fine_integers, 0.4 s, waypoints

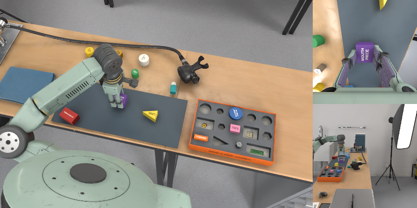R 569 129 43, 0 0 -100, -100 -3 0, 43. Camera 88 -147 1000, 45 12 -89, 22 -98 -2
56875,12856,4328,-22494,21897,-5,4329

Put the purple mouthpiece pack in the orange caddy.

56870,12856,5262,-22501,21893,-2,3326
